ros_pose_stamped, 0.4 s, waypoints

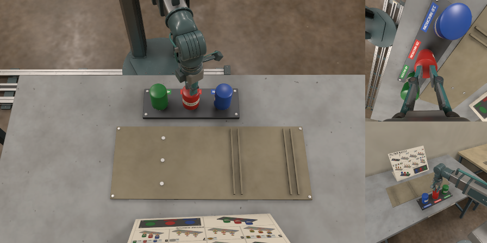R 560 174 118, 1 1 -100, 86 50 1, 16. Base. Camera 1167 167 1167, -42 -2 -91, 0 100 -2
pose: {position: {x: 0.5603, y: 0.1740, z: 0.1182}, orientation: {x: 0.499, y: 0.867, z: 0.004, w: 0.002}}
gripper: {position: 0.0163}
base: {forward: 0.0000, left: 0.0000, turn_left: 0.000}

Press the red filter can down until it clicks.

pose: {position: {x: 0.5607, y: 0.1464, z: 0.1407}, orientation: {x: 0.499, y: 0.866, z: 0.001, w: 0.000}}
gripper: {position: 0.0160}
